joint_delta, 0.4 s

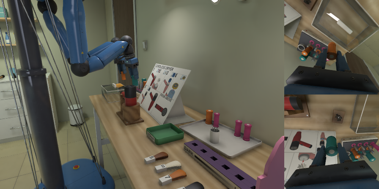R joints 4 -9 128 0 -107 6, 403 -239 192, 22 -2 -98, 18 98 2, 39. L joints -30 14 103 -2 -106 35, 486 -6 195, 17 -5 -98, -10 99 -7, 31. Torso joints 785. Base. Camera -333 -1108 377, 65 71 -26, 73 -68 -3

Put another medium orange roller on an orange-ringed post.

R499500501499499501497 L541656271509560319496 B500500500
